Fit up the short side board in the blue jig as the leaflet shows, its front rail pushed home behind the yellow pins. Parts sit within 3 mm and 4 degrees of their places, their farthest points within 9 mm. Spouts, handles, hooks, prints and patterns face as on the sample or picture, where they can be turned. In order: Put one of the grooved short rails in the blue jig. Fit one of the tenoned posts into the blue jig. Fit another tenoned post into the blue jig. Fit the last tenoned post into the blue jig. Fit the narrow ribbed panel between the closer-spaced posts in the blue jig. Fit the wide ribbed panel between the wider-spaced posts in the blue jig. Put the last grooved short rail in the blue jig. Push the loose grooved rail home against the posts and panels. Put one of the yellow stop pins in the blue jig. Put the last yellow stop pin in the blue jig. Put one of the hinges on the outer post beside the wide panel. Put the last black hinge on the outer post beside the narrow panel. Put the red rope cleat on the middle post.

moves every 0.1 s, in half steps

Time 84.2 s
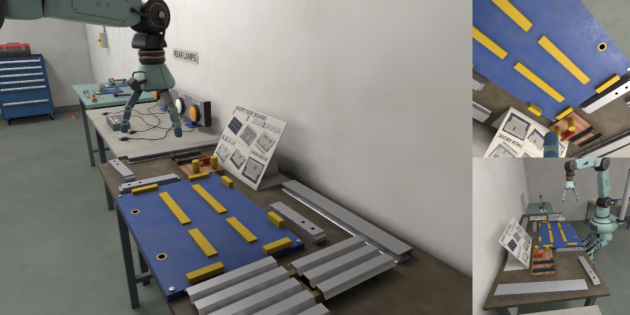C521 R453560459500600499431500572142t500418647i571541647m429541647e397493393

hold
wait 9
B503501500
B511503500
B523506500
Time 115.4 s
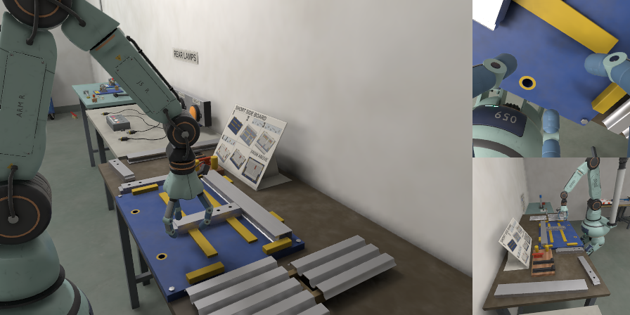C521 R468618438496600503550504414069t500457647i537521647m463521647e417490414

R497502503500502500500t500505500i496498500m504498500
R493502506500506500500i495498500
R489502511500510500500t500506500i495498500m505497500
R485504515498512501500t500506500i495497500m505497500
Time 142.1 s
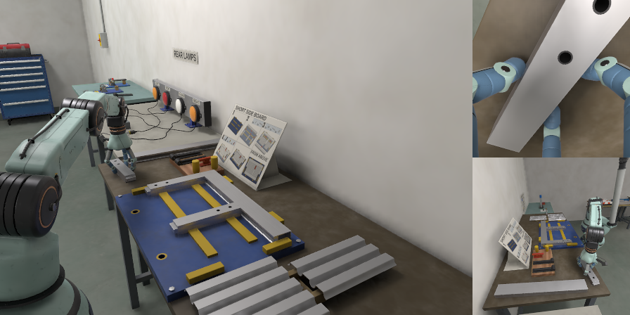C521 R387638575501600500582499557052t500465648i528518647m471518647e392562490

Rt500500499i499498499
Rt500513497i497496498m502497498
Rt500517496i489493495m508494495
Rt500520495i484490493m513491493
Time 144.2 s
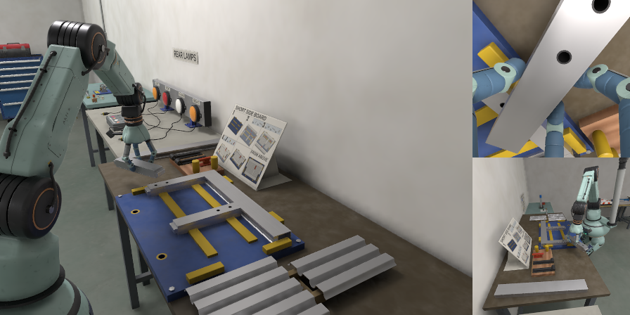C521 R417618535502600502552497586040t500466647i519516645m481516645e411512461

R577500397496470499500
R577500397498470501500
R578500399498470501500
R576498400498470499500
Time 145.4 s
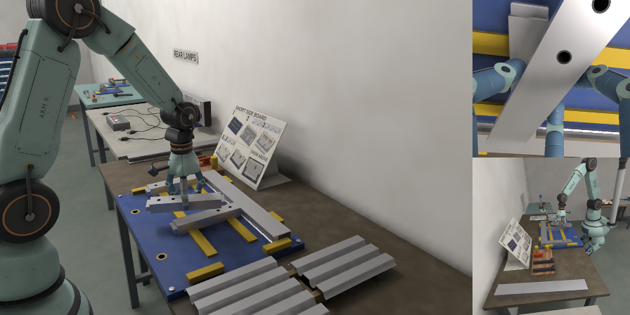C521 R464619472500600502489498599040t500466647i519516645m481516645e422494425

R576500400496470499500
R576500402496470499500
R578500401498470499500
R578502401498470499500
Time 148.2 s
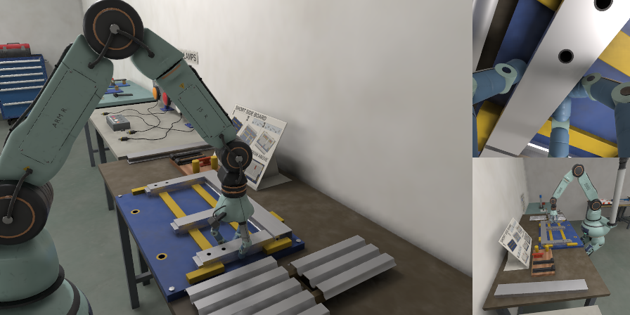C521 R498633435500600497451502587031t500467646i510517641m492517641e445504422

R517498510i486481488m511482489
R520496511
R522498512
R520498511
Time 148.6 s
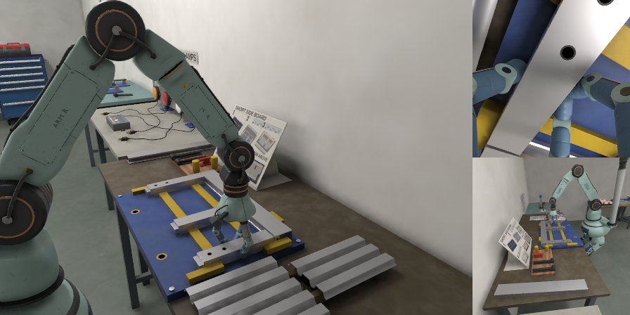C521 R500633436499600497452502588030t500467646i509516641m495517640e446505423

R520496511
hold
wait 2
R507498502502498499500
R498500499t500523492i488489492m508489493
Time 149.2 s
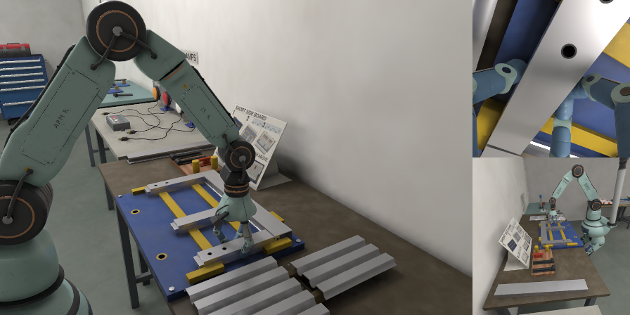C521 R500633436499600497452502588030t500467646i509516641m495517640e446505423

R498500499t500508498i497495498m502495498
Rt500499500i502500501m500501500
Rt500496500i504501501m498501500
R500500500501500502500t500495500i505502501m496502500
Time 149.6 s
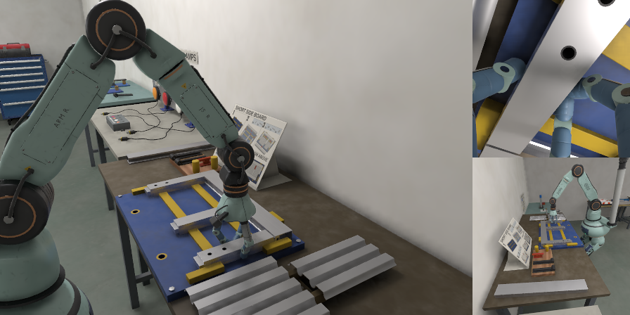C521 R500633436500600497451502587033t500466647i509518642m494518640e445504423

Rt500487500i521508503m477509504
Rt500490500i526510504m468507505
Rt500496500i522502504m476503505
Rt500502500i511498502m487498503
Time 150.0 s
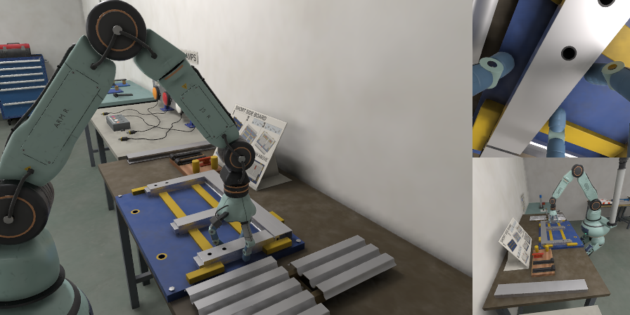C521 R499633436499600498451502587069t500454647i533526646m468524645e446504423

Rm496497501
R500496500i501498500
R499482498
R495466495t500505500i496497500m504497500
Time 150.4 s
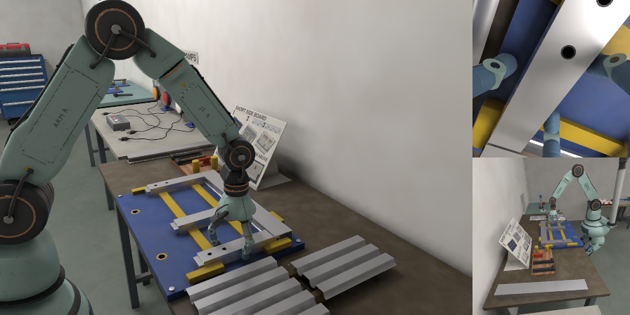C521 R499632436499600498451502587069t500457647i536522647m464521646e445504422

R472458483502486501500
R447458465502470501500t500505500i496497500
R426464450502458501500t500505500i496497500m504497500
R415472443502450501500t500505500i496497500m504497500
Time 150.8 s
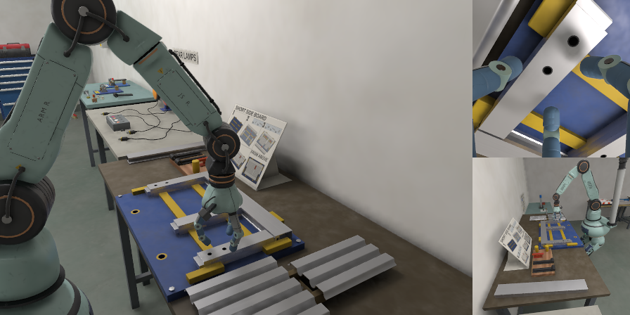C521 R491624431499600499439500579060t500462647i533519647m467519646e433496417

R418484446502452501500t500505500i496497500m504498500
R426494452502458501500t500505500i496498500m504498500
R454510469501472502500t500505500i496498500m504498500
R477520484498484501500t500505500i496498500m504498500
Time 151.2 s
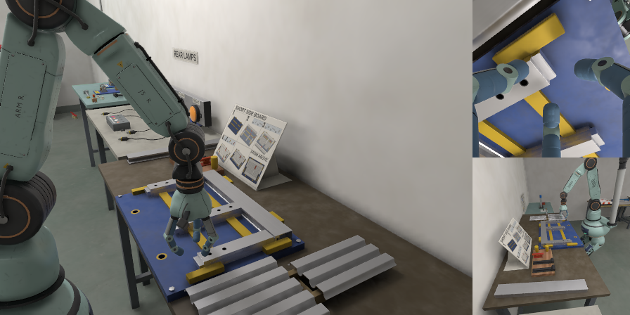C521 R474622420498600501416498554047t500469647i527516647m472516646e421491413

R492516494t500505500i496498500m504498500
Rt500505500i496498500m504498500
Rt500505500i496498500m504498500
Rt500505500i496498500m504498500
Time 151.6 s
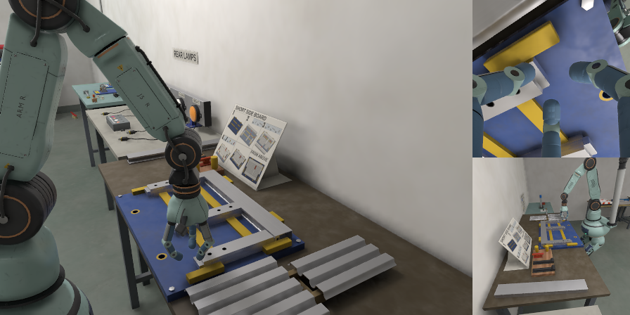C521 R473624419499600500414499551036t500475647i523513647m477514646e422491413

Rt500505500i496498500m504498500
Rt500505500i496497500m504497500
Rt500505500i496497500m504497500
R500502500t500505500i496497500m504497500
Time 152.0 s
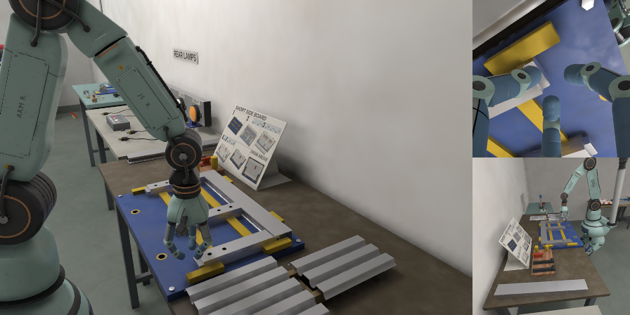C521 R473624419498600500414499552025t500482647i519510647m481511646e422491413

R500514500t500505500i496498500m504498500
R500530500500498500500t500505500i495498500m504498500
R500538500t500505500i495498500m504498500
R500538500t500505500i495497500m504498500
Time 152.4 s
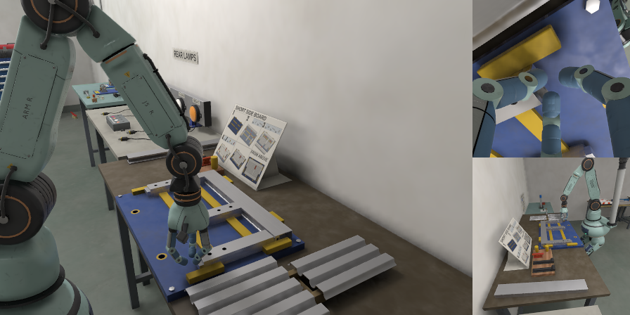C521 R473628419498600500414499551015t500487647i514508647m485509647e427493414

R500526500t500505500i495497500m504497500
R502512501t500504500i495497500m502497501
R502504501t500504500i495497500m501496501
Ri495497500m501496501
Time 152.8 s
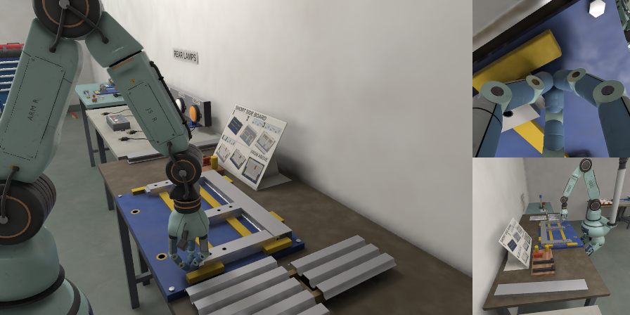C521 R473632419498600500414498551002t500493646i509505647m494507646e430494415

Ri495497499m501496501
R505502503m502495501
R510502506t500508496i489493493m506493495
R512500507t500518490i476486483m518486485
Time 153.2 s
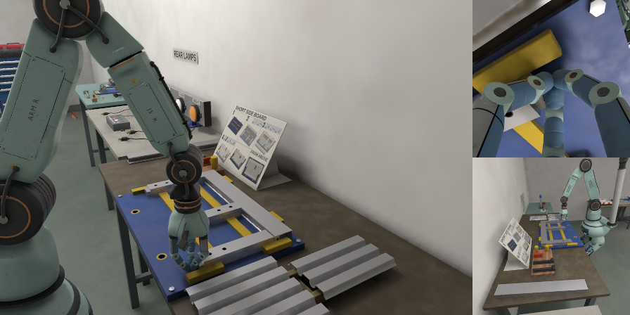C521 R473632419498600500414498551000t500495647i508504648m496507647e431494415

R517500510t500526482i467481471m527480473
R520500511t500525482i466480469m528479473
R522500512
R525500514
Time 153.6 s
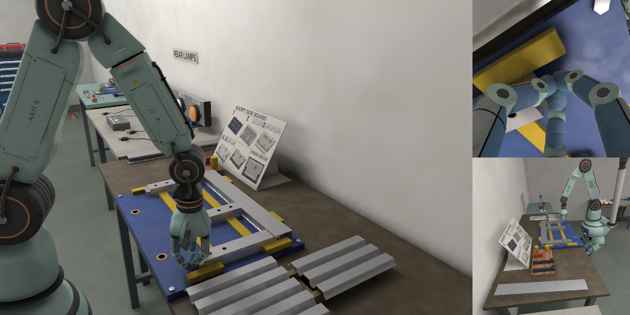C521 R474633419497600500414498551000t500499645i507505648m498508646e432495415

R527500513
R527500515
R530500517
R535500519501498496500
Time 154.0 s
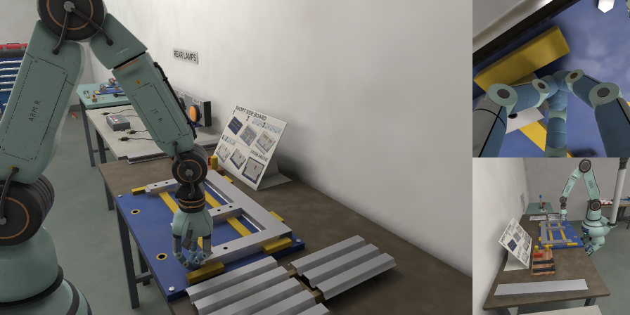C521 R474633419497600500414497551000t500500644i507505648m498509645e433495416

R538500523
R503502503500500500500
R503502503499500498500t500520485
hold
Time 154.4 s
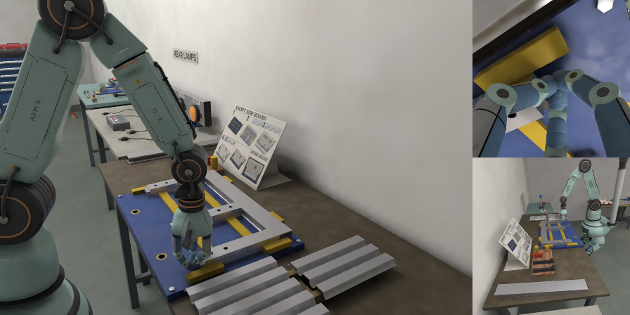C521 R474633420497600499414498551000t500499645i508504648m498509645e432495415

hold
hold
hold
R501500504503498495500t500522484
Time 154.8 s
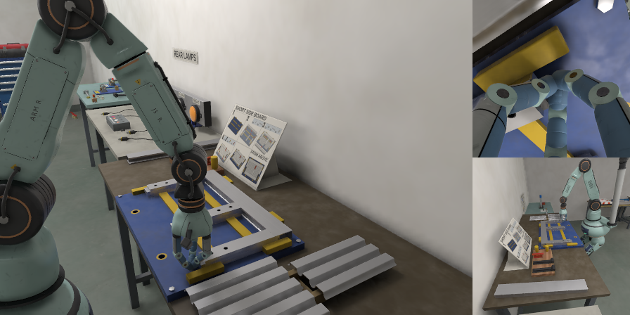C521 R474633419497600499414498551000t500499645i508504648m498509645e432495415

R496498499502496493500t500517488i472484477m520481481
R491492496501498496500t500511492i479489485m513486488
R490482494t500505496i487494492m505491495
R493468496t500500499i494498497m499496499
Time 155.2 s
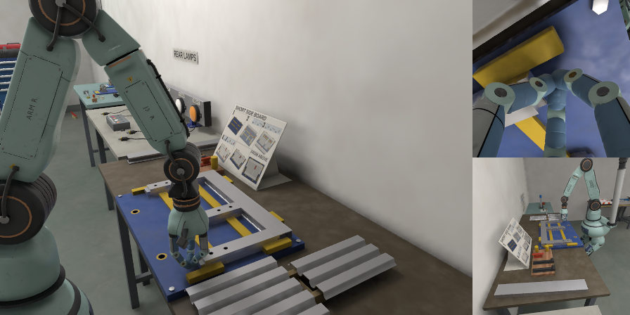C521 R473631419501600501413500550000t500496645i508503648m497507645e428493414

R499456498500502500500i494499497m499496499
R511446501500514500500
R523442500500528500500i494499497m501497499
R537462500500542500500t500495500i500502499m496500500
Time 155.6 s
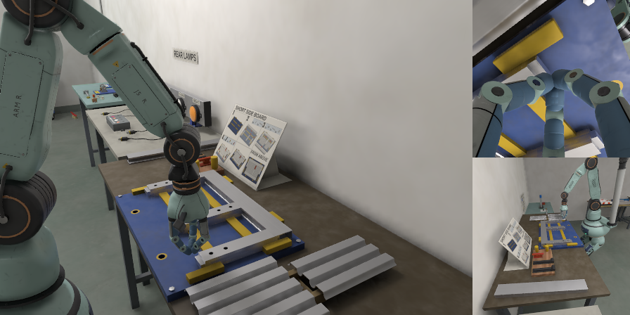C521 R475620419501600501419501559000t500494646i508504648m495507646e419490412

R548486501500556500500t500483501i511508500m486505501
R552500502500562500500t500481500i518512500m480509501
R554502501500562500500t500480500i518511500m482509501
R552502502500562500500i511506500
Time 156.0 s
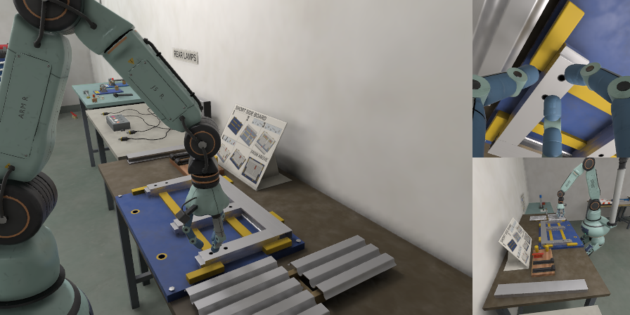C521 R486618419501600500451501587034t500476646i522513648m479514647e425492413

R554502501500562500500t500494500m495502500
R554500501500562500500
R552500502500562500500m500499500
R552500502500564500500i500500499
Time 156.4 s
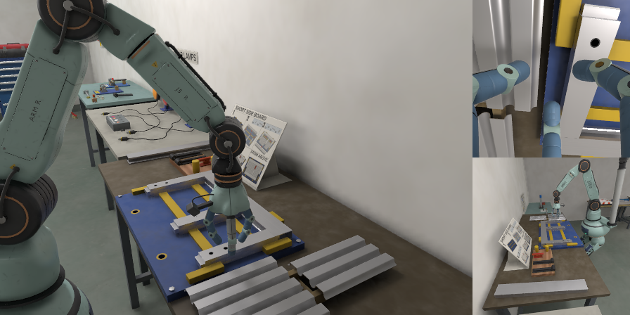C521 R497618419500600499497501600045t500470646i526516647m474516647e434496414

R552500502499562498500t500501500
R552500502499562498500i499499500
R552500502500562500500i499499500
R552500500500562500500
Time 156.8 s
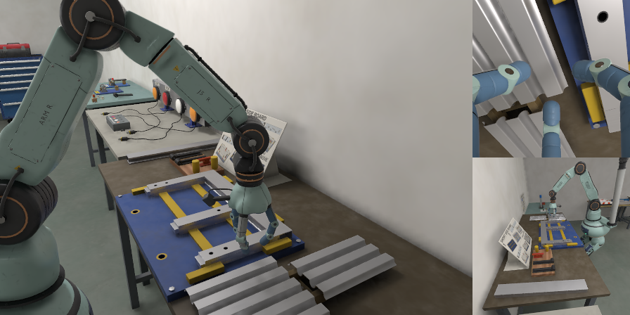C521 R509618419500600498542502591044t500470646i526515647m474515647e442500415

R552502500499562498500
R552502502499562498500
R552500502500562500500
R554500501500562500500
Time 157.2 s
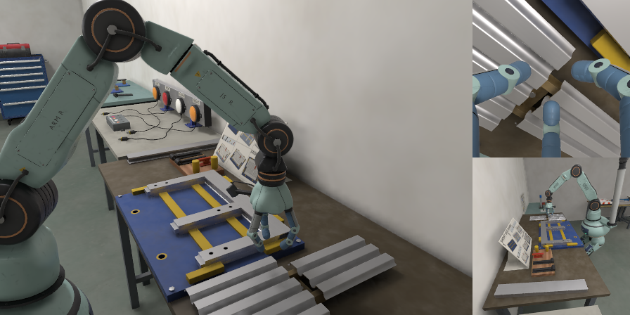C521 R520618419499600498578502562043t500471646i525515647m474515647e450505415

R552500502499562498500
R552500502499562498500
R552500500500562500500
R552502500502562499500
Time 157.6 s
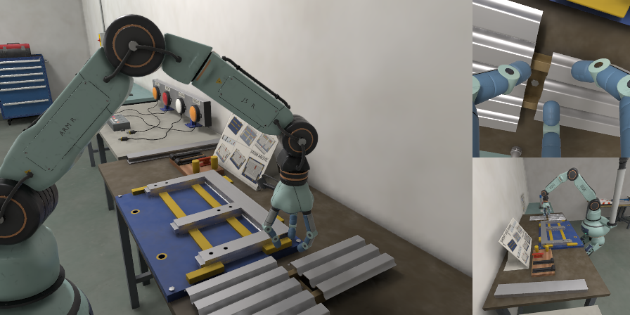C521 R532618420498600498598502520043t500471646i525515647m474515647e458512415

R552502502501562498500
R552500502499562498500
R552500502500560500500
R554500501500562500500
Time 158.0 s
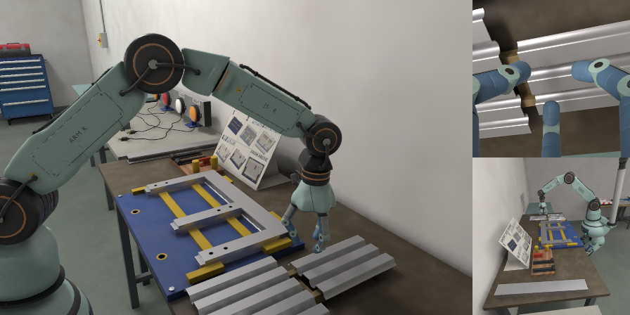C521 R543618420498600499597502474043t500471646i525515647m474515647e466519414

R552500500499562498500
R552500500499562498500
R552500502499562498500
R551502502500558500500
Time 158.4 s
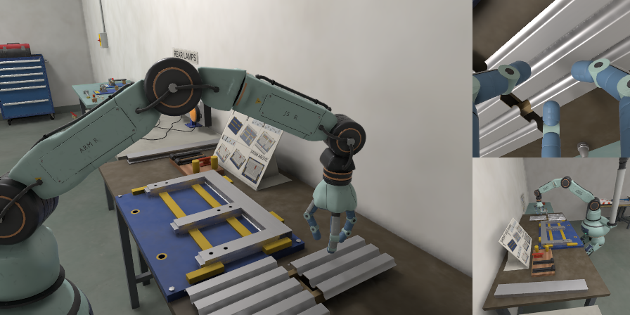C521 R554618420498600499575501433043t500471646i525515647m474515647e473529413

R544502500500552500500
R531502500499538498500
R521500500499524498500
R511500501500512500500
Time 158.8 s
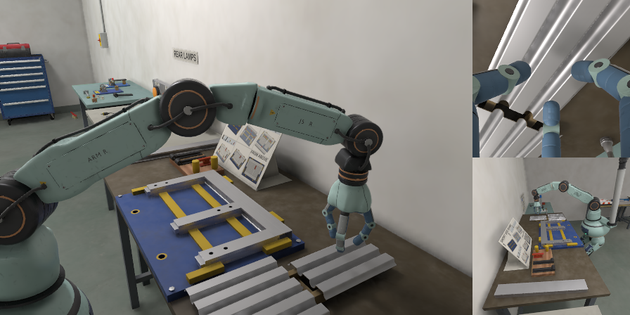C521 R562618420498600499551501414043t500471646i525515647m474515647e479538413

hold
hold
hold
R501520496501500498500
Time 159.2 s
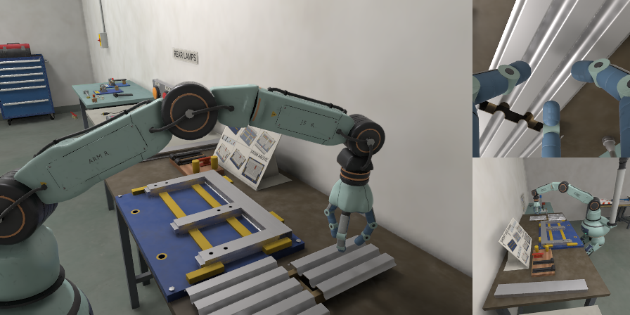C521 R562619420498600500550501413043t500471646i525515647m474515647e479539413

R502540491501502496500
R500548492
R501546496
R500542500
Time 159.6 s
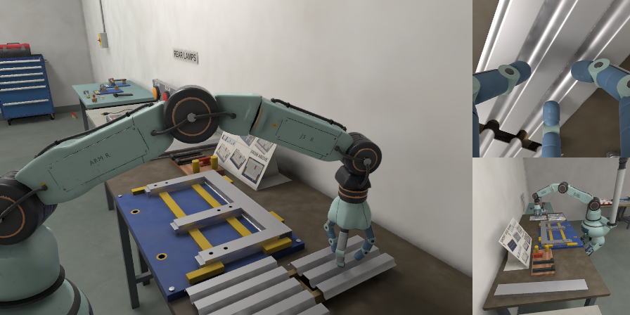C521 R562629418499600500549500413043t500471646i525515647m474515647e480541412

R500534500
R500520500
Rt500500501
Rt500504501m506497500
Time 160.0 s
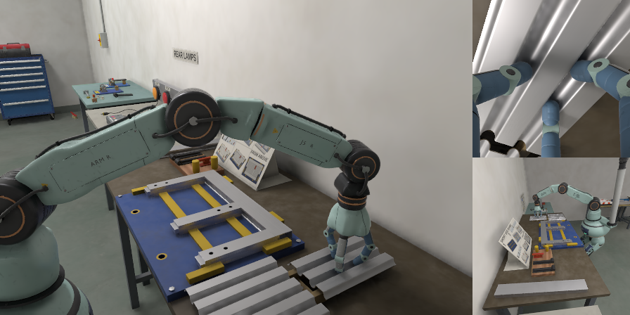C521 R562632419499600500549500413041t500472646i525514647m474514647e480542412

Rt500510501m511494500
Rt500509500
Rt500503498i495497498m503498498
Rt500507495i487492495m508493494
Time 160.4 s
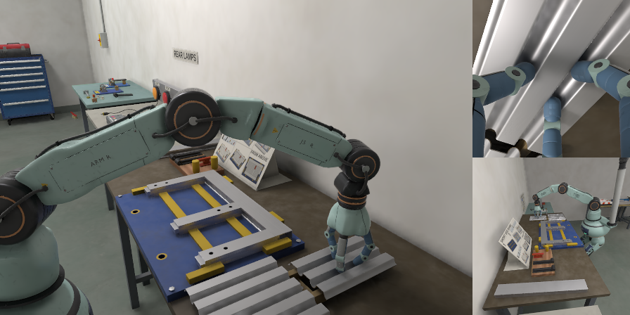C521 R562632419499600500549500413037t500474647i524514646m479514647e480542412

Rt500513493i482488492m514489491
Rt500514494m515489492
Rt500514495i490490495m512489494
Ri493489496m508489495
Ri494489496m506488496
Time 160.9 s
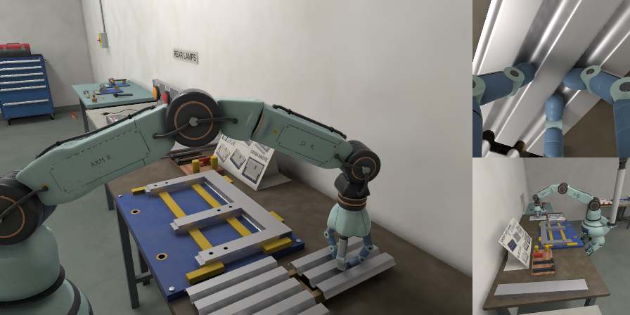C521 R562632419499600500549501413027t500474646i516512644m485512644e481542412

hold
R500500500t500515494i490491494m510491494
R500482500
R498460501
R483434507501498502500
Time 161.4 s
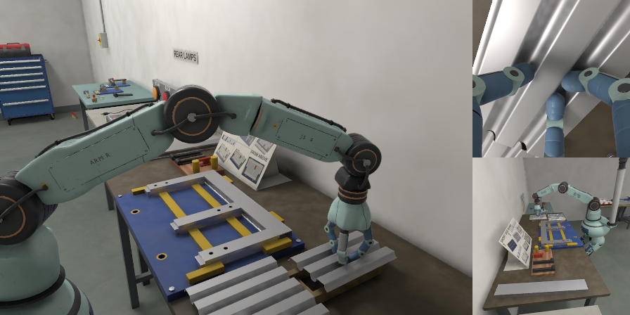C521 R562628419499600500549500413025t500474646i513512643m487512643e480540412

R461424515501498504500i494491496m506490496
R427446527501498504500
R400480536503500503500
R387498542
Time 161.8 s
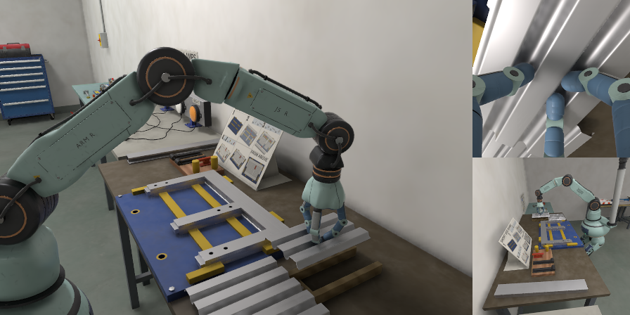C521 R545618425497600502550503414025t500474646i513512643m487512644e469524415

R387502542503500503500
R385502543
R385502541503500503500i495490496m505489495
R385502541
